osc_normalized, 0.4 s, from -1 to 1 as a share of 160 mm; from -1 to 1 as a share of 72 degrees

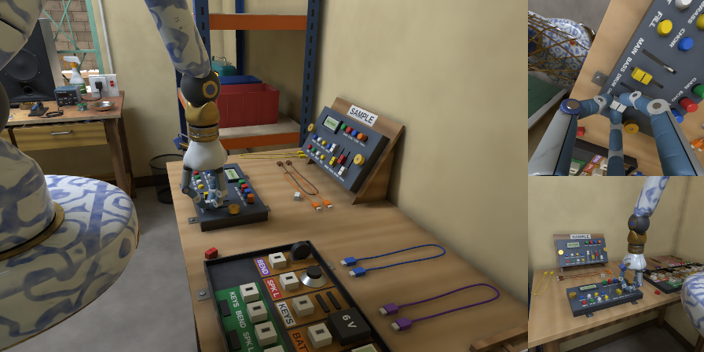R 371 192 48, 1 1 -100, 100 1 1, 11, tips 0 -14 146, 13 7 146, -12 7 146. Base. Camera 269 -465 426, 30 85 -43, 95 -32 1

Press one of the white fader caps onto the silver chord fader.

[-0.001, 0.002, -0.022, 0.000, 0.000, 0.000, 1.00, 0.000, -0.008, 0.006, 0.002, 0.008, 0.007, -0.006, 0.004, 0.006, 0.000, 0.000, 0.000]
